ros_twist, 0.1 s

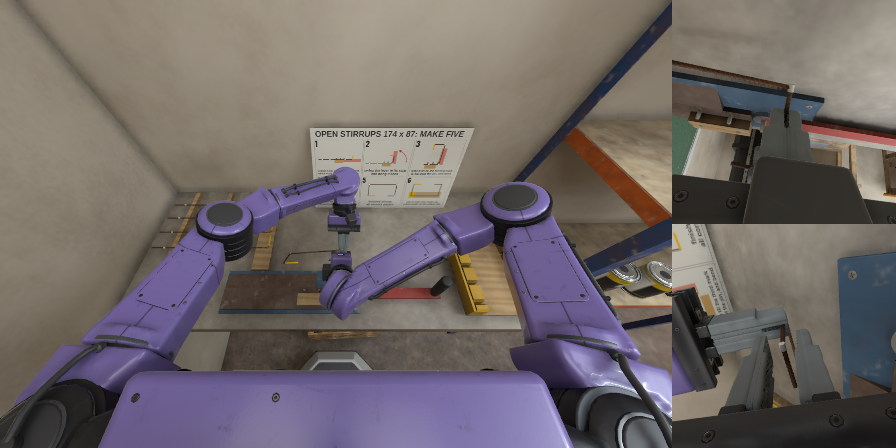R 412 -14 92, 72 -1 -70, -70 0 -72, 23. L 453 -22 63, -59 2 -81, -2 -100 -1, 3. Base. Head 0 55. Camera 122 0 682, 57 0 -82, 0 -100 0

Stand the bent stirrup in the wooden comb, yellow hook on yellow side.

right_twist: {linear: {x: 0.000, y: 0.000, z: 0.000}, angular: {x: 0.00, y: 0.00, z: 0.00}}
right_gripper: {position: 0.000}
left_twist: {linear: {x: 0.000, y: 0.000, z: 0.000}, angular: {x: 0.00, y: 0.00, z: 0.00}}
left_gripper: {position: 0.000}
cmd_vel: {linear: {x: 0.000, y: 0.000}, angular: {z: 0.00}}
head: {pan: 0.00, tilt: 0.00}
